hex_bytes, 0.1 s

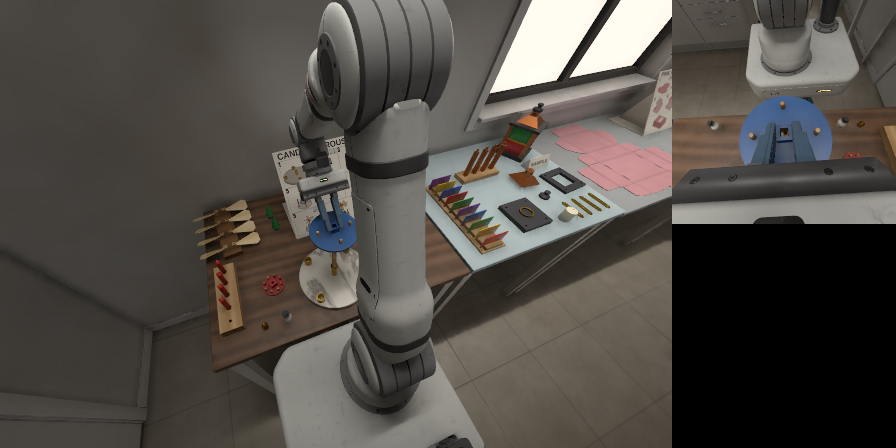R -5 469 380, 27 71 -65, -92 0 -38, 19. Base. Camera 728, 0 78 63, 100 0 0

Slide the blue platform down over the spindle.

7EA800813800800800E62800800800
